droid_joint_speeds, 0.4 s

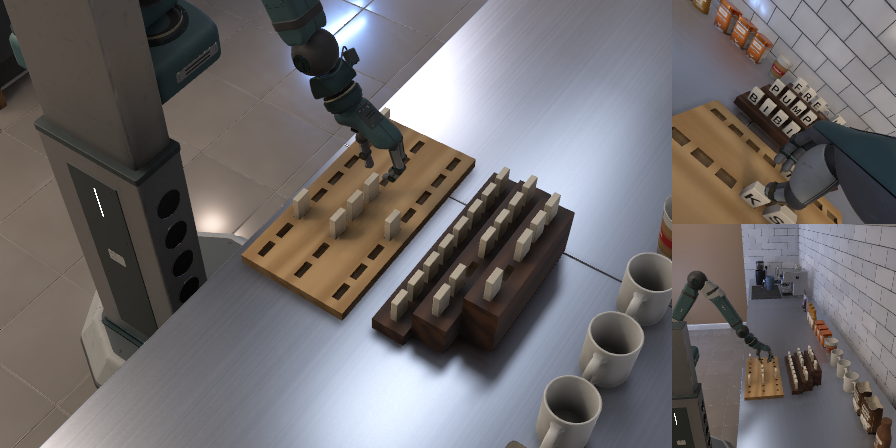R joints 90 24 127 -9 1, 77 -492 961, 1 -1 -100, -1 -100 1, 26, tips 15 26 124, 24 68 125, 6 67 126. Torso joints 685. Base. Camera -839 -1092 2099, 52 39 -76, 58 -81 -2

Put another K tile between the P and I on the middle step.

[0.01, 0.02, 0.10, -0.11, -0.01, 0.73, 0.000, 0.000, 0.000, 0.000, 0.000, 0.000, 0.000, 0.000, 0.000, 0.000, 0.000, 0.000, 0.000]
